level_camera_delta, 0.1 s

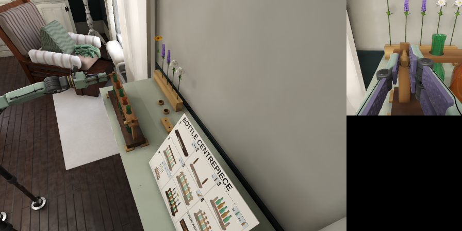R -348 623 919, 91 0 42, 42 0 -91, 14. Base. Camera 781, 4 70 71, 100 -6 0

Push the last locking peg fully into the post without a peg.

R505500503500500500495 B500500500
